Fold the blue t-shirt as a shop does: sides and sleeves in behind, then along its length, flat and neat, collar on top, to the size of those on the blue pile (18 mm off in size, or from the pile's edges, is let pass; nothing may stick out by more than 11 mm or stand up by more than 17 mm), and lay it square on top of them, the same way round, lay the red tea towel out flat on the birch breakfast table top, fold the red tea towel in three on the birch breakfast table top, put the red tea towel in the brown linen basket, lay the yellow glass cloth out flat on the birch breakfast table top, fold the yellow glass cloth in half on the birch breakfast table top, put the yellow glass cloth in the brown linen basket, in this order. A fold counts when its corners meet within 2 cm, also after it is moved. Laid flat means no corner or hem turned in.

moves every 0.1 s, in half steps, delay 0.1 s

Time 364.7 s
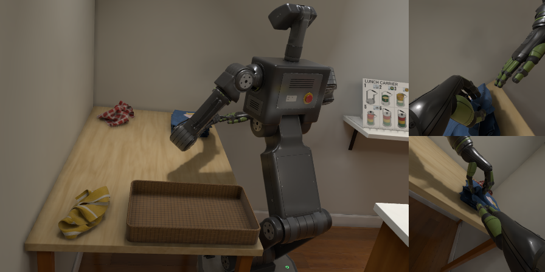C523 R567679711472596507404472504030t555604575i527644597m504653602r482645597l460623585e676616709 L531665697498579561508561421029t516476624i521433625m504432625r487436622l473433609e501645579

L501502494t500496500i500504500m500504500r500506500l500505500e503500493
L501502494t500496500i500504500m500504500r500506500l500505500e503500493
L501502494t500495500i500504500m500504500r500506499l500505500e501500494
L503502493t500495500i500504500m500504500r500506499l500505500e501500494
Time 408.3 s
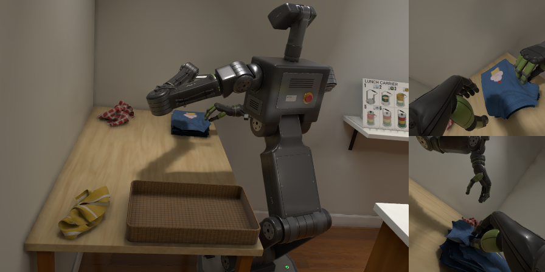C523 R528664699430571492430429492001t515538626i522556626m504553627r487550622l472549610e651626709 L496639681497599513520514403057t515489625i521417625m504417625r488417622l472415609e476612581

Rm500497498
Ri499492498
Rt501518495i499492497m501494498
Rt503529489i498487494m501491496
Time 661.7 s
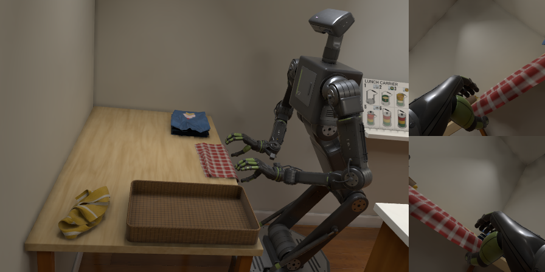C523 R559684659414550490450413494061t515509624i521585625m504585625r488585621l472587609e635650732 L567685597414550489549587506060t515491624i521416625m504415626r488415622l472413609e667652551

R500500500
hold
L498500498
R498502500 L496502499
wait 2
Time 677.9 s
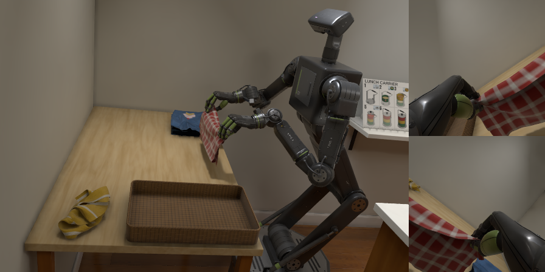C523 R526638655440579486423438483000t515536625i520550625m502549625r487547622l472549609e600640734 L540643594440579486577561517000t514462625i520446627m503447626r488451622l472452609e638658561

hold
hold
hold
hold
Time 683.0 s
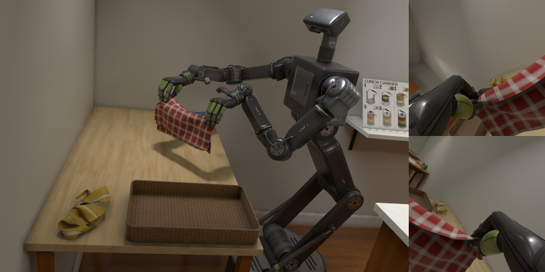C523 R475624627464582456448443437000t516536625i520550626m502548625r487547622l472549609e556609723 L523629588464582456552557563000t514462625i520446627m503447626r488451622l472452609e598646580

B529500565
B532501571
B535501575
B536501578
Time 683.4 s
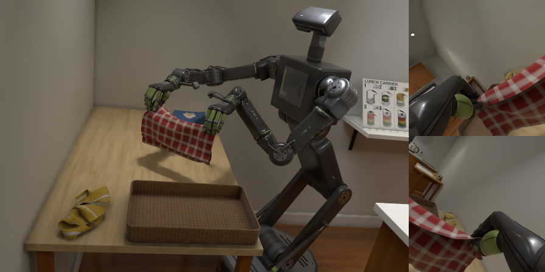C523 R468624596472582450459443429000t516536625i520550626m502548625r487547622l472549609e530609701 L522629566472582450540557571000t514462625i520446627m503447626r488451622l472452609e598646570

B536501581
B536502581
B535502579
B534501575
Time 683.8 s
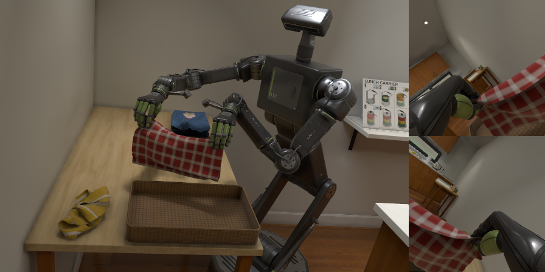C523 R469624545486582445480443420000t515536625i520550626m502548625r487547622l472549609e503609668 L529629530486582445520557580000t514462625i520446627m503447626r488451622l472452609e601646556

B532501571
B530501565
B526500557
B522500549
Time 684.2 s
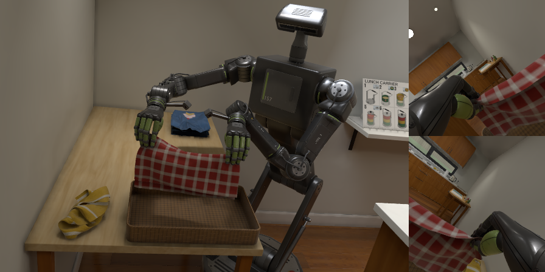C523 R478624508498582443496443418000t515536625i520550626m502548625r487547622l472549609e486609634 L540629505498582443503557582000t514462625i520446627m503447626r488451622l472452609e606646545

B518500540
B513500530
B508500519
R503496504498500500500 B504500508
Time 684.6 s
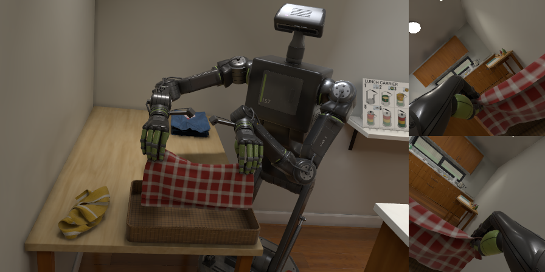C523 R487624488504582443505443418000t515536625i520550626m502548625r487547622l472549609e480609612 L549629493504582443494557582000t514462625i520446627m503447626r488451622l472452609e609646539

hold
hold
hold
hold
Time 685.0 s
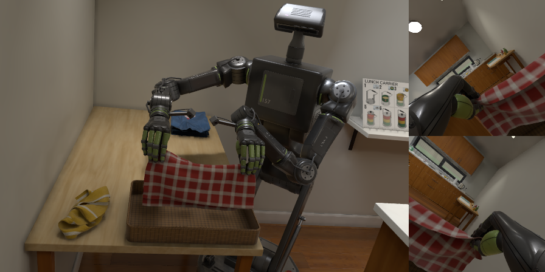C523 R487624488505582443506442418000t515536625i520550626m502548625r487547622l472549609e479609610 L549629493504582443494557582000t514462625i520446627m503447626r488451622l472452609e610646538

hold
hold
hold
hold
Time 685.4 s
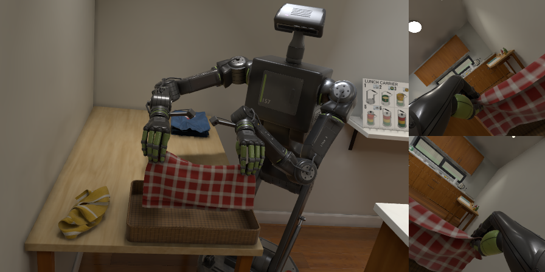C523 R487624487505582443506443418000t515536625i520550626m502548625r487547622l472549609e479609610 L549629492504582443494557582000t514462625i520446627m503447626r488451622l472452609e610646538

hold
hold
hold
hold
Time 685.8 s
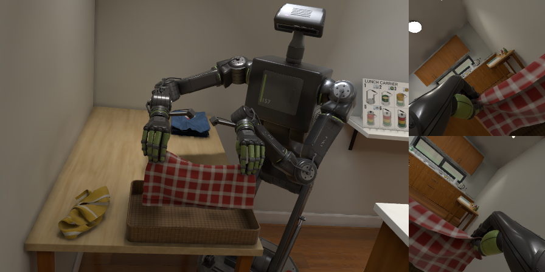C523 R487624488505582443506442418000t515536625i520550626m502548625r487547622l472549609e479609610 L549629492504582443494557582000t514462625i520446627m503447626r488451622l472452609e610646538

hold
hold
hold
hold
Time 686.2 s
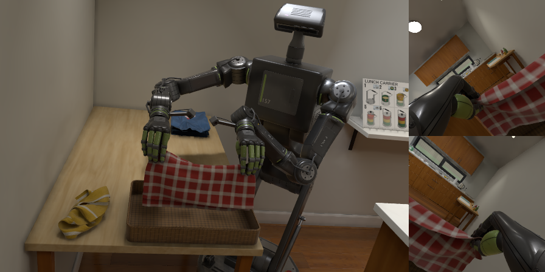C523 R487624488505582443506442418000t515536625i520550626m502548625r487547622l472549609e479609610 L549629492504582443494557582000t514462625i520446627m503447626r488451622l472452609e610646538

hold
hold
hold
hold
R502502500 L502502500
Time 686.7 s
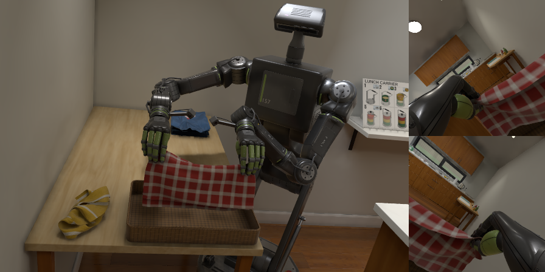C523 R487624488505582443506442418000t515536625i520550626m502548625r487547622l472549609e479609610 L549629492504582443494557582000t514462625i520446627m503447626r488451622l472452609e610646538

R501508496 L502508500e504496487
R503514492502498500500 L502518498502498500500e509494480
R502520488 L499524494e508496489
R502526488504498501500 L499530494504498501500e506504501
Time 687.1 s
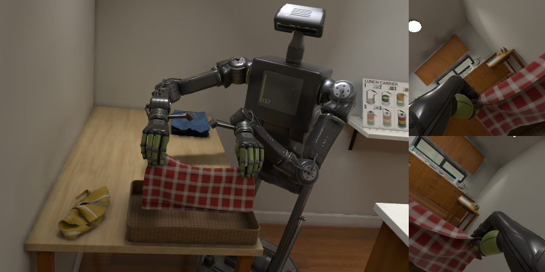C523 R487626486505582443507443418000t515536625i520550626m502548625r487547622l472549609e480609609 L549632492505582444493557582000t514462625i520446627m503447626r488451622l472452609e611645536

R503532490504498501500 L499536496504498501500
R503532492504498501500 L500538498504498501500
R501534494504498501500 L500536498504498501500
R502534498504498501500 L502536500506500501500
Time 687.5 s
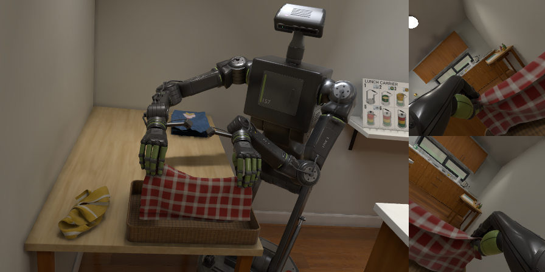C523 R487634484505584446508446416000t515536625i520550626m502548625r487547622l472549609e482611606 L548640491505584446492554584000t514462625i520446627m503447626r488451622l472452609e613647537

R502534500506500501500 L502536502506500501500
R503534504506500501500 L502538502506500501500
R505534505506500501500 L503538504506500501500
R503534510508500501500 L503534508506500501500
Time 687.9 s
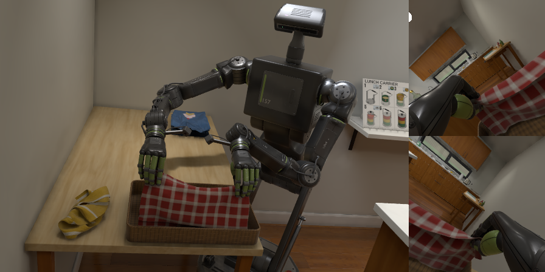C523 R487642484505586450509449414000t515536625i520550626m502548625r487547622l472549609e483613604 L548648491505586450491550586000t514462625i520446627m503447626r488451622l472452609e614649540

R502532512508500501500 L502532512506500501500
R501528518506500501500 L501526518506500501500e503502506
R500524524504500501500 L499520522506500501500e502498498
R500516526504500501500 L501514520e500500498
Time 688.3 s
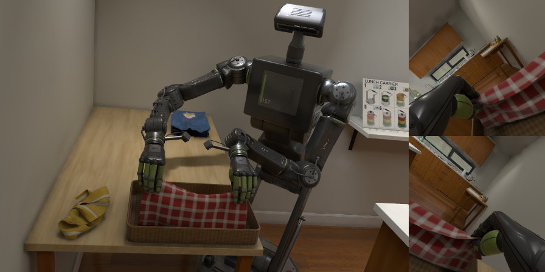C523 R486649487505589454509454412000t515537625i520550626m502548625r487547622l472549609e484615605 L548655494504589454491546588000t514462625i520446627m503447626r488451622l472452609e616651543

R501510522504500501500 L501510518504500499500e498502502
R502506516 L502506514504500499500e498498500
R502504512502500500500 L501502508e499496494
L503500504e499496494
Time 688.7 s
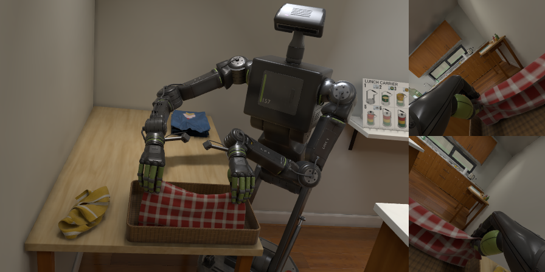C523 R486652491504590456509456411000t515537625i520550626m502548625r487547622l472549609e483615609 L547658498505590456491544589000t514462625i520446627m503447626r488451622l472452609e616651543

hold
hold
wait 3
R503500506 L503500504
R503504510502500502500 L501504508502500502500
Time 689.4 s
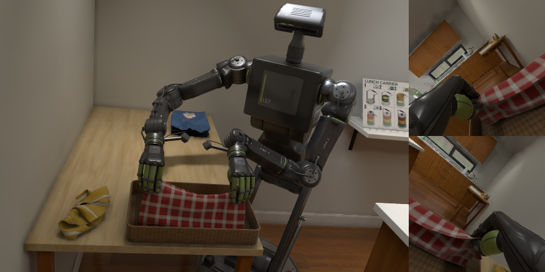C523 R486652491505590457509456410000t515537625i520550626m502548625r487547622l472549609e482615609 L547658498505590456491544589000t514462625i520446627m503447626r488451622l472452609e616650542

R502510516 L500508514504500501500
R501514520504500501500 L500512516504500501500
R500520526506500501500 L501516520506500501500e500500500
R498522529508500501500 L500518524506500501500e499496490
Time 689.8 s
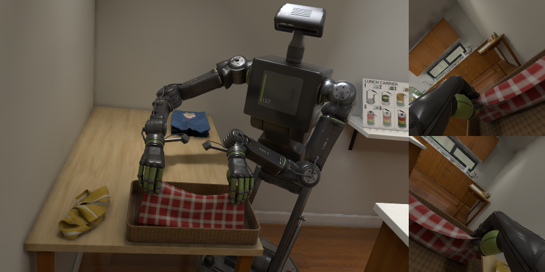C523 R485655495504591459509459409000t515537625i520550626m502548625r487547622l472549609e482616612 L547660501504591459491541591000t514462625i520446627m503447626r488451622l472452609e616651544

R500524530508500501500 L500518524506500501500e497498496
R500524528508500501500 L499520522508500501500e497502507
R498524529508500501500 L500520524510500501500e497502505
R500524528508500501500 L500518524508500501500e498502502
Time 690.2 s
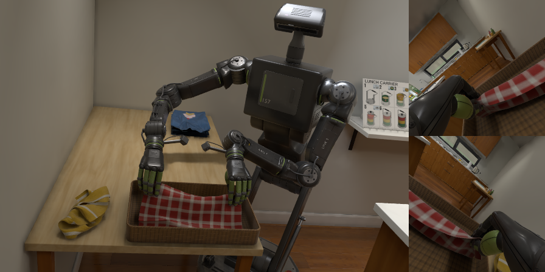C523 R484661501503593464510464407000t515537625i520550626m502548625r487547622l472549609e481616616 L546665506504593464491536593000t514462625i520446627m503447626r488451622l472452609e616651543

R500524530508500501500 L501518522508500501500e498500500
R500524530508500501500 L501518522510500501500e498500502
R500524528508500501500 L499518522510500503500e498498498
R500524524508500501500 L499518520508500503500e498500500
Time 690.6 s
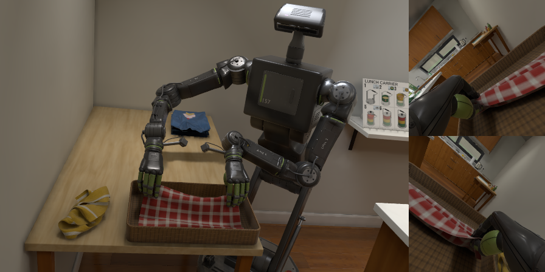C523 R484667508503595470510470405000t515537625i520550626m502548625r487547622l472549609e481617619 L546669511503595470490530595000t514462625i520446627m503447626r488451622l472452609e616651544

R499520522508500501500 L500516516506500501500e498498500
R501514518506500501500 L502512514506500501500e498498500
R502508512504500501500 L501508510506500501500e498498500
R503506510 L503504506
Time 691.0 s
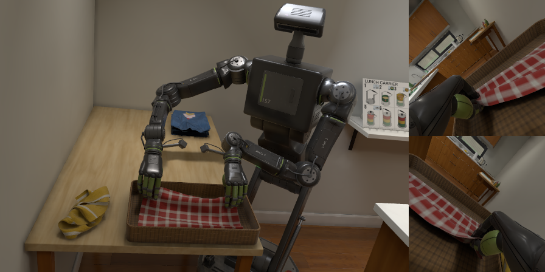C523 R483672512502597475510475404000t515537625i520550626m502548625r487547622l472549609e480617621 L545673515502597475490525596000t514462625i520446627m503447626r488451622l472452609e616651544

R503502506502500500500 L503502504
hold
hold
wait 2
R502498502t503529487i499484493m502496497r500503500l499503501 Lt504471487i499517493m501507496r500499500l499497501
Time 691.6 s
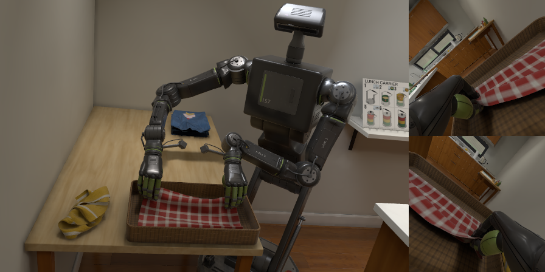C523 R483673513503597476510476403000t515537625i520550626m502548625r487547622l472549609e480617622 L545674515502597476490524597000t514462625i520446627m503447626r488451622l472452609e616651544

Rt501509496i501502500m501509501r499514502l497513503 L503498504t502491495i501498499m501493499r499490501l497487502
R503502504t500485500i501523502m499526502r498528501l498525502 L501500506t501517500i502483500m501480500r499474500l499474501
R503502504t500475500i501529499m501530501r499529500l500526500 L501502506t501527500i503475499m501475500r499471499l501472499
R501500506t499472500i500527498r501520499 L501500508t500530501i501475499m500481500r501478499
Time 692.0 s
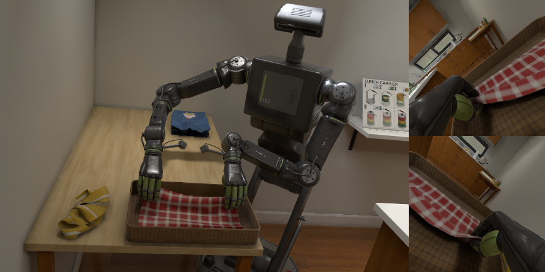C523 R483673513503597476510476403013t515534624i521561627m502563626r486566623l469566612e480617622 L545674516502597476490524597014t515465624i521438626m504435626r486436623l470434611e616651544

R501498506t500485500i500513498m502512499r502509499l501509499 L501498510t500516500i500486499m500489499r501489499l501490499e495496493
R503498508m501504499r502504499l502507499 L501498510t500504499i500496499l501495499e494492487
R503498508 L501498510t500499500e494494489
R501496506498500500500t500501500 L501498510498500500500i500501500e495496497
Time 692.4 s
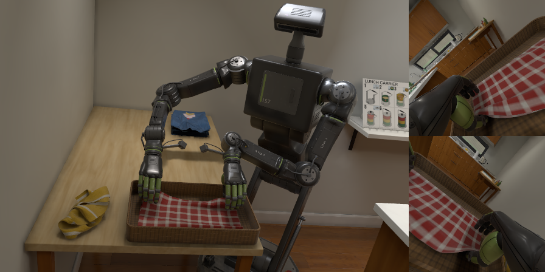C523 R483674515503597476510476403053t515513625i521581625m504580625r488580622l471581610e480617623 L545674518502597476490524597053t515488624i521419625m504420625r487419622l472419609e616651543

R501496506 L501498510l500499500
R503496506498500500500 L501496510498500500500
R503496508498500500500 L502496512e494504513
R503494506498500500500 L500494512498500500500e494506517
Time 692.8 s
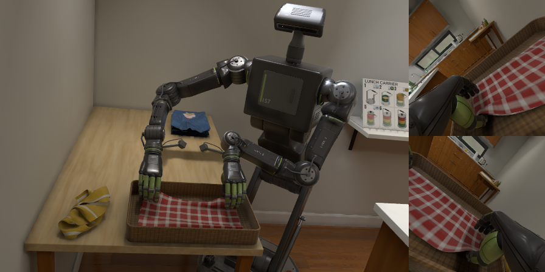C523 R483673516503597475510475404052t515513624i521580625m504580625r488581622l472583609e480617625 L545674520502597475490525596052t515487624i521420625m504419625r487419622l472417609e615651543

R503492506498500500500 L501496510e494506517
R501492504498500500500 L503496508498500498500e496504513
R501494504498500500500 L501496506e496502511
L501496504498500500500
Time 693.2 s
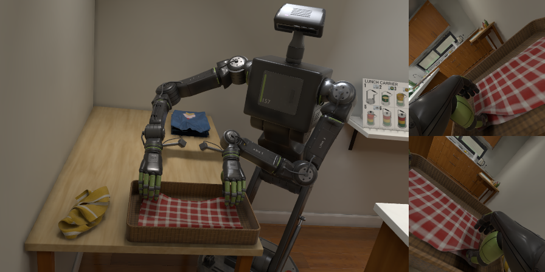C523 R482672517503596473510473404052t515513624i521580625m504580625r488581622l472583609e480617626 L544673522503596473490527596052t515487624i521420625m504419625r487419622l472417609e615652546

R504496501 L503496504
hold
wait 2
R502496502 L500498502
R503496504498500500500 L501498504498502500500
